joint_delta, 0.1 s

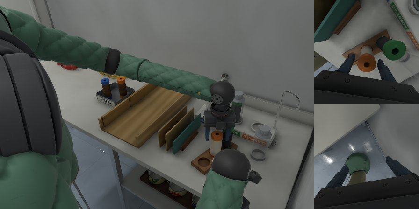R joints -10 27 -8 133 28 -115 27, 455 -295 131, 0 0 -100, 0 -100 0, 110. L joints 54 23 -78 96 -124 90 122, 698 -42 112, 0 0 -100, 79 -61 0, 66. Torso joints 944. Base. Camera 113 -533 804, 44 69 -58, 82 -57 -6

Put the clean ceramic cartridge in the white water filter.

L496499498494494493497500 B500500500
